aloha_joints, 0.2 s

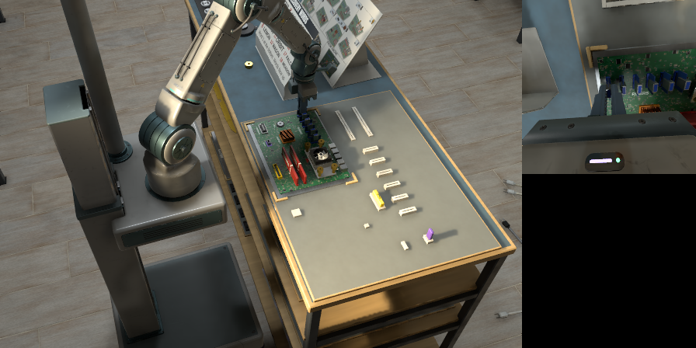R joints -28 38 -4 106 4 36 22, 516 207 62, 0 0 -100, -2 -100 0, 7. Torso joints 541. Base. Camera -25 -1017 1257, 20 63 -75, 95 -32 -1
[-0.482, 0.668, -0.071, 1.846, 0.069, 0.630, 0.392, 0.06, 0.541, 0.000, 0.000, 0.000]

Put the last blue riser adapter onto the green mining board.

[-0.481, 0.679, -0.070, 1.846, 0.070, 0.620, 0.391, 0.00, 0.541, 0.000, 0.000, 0.000]
